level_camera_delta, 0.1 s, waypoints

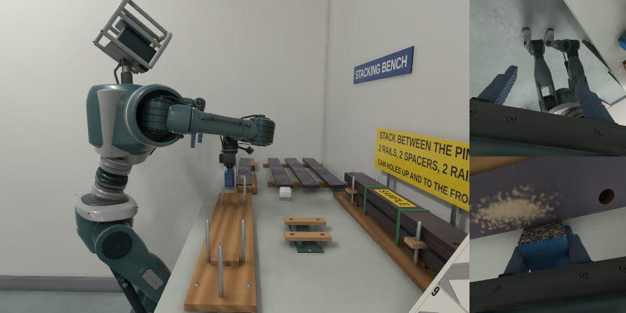R -21 311 1250, -1 100 1, -4 1 -100, 44. L -194 182 1520, -5 89 -45, 48 -37 -80, 86. Base. Camera 335, 0 16 99, 100 1 0

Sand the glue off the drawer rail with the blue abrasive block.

R505501504499501499490 L501500499500498501500 B500500500
